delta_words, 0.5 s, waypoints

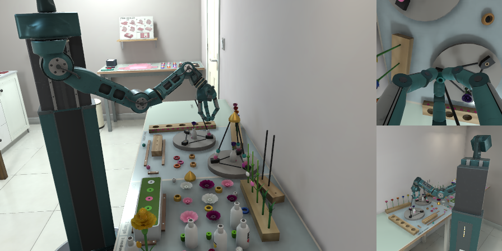R 86 462 1279, 14 99 1, -92 13 36, 11, tips 0 -12 154, 12 7 152, -13 8 154. Base. Camera 620, -1 36 93, 100 3 0

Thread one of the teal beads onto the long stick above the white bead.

R left 54 up 102 away 46 tipaway 3 cw 16 tipright 9 close 11t500504499i489494494m511494494 B500500500
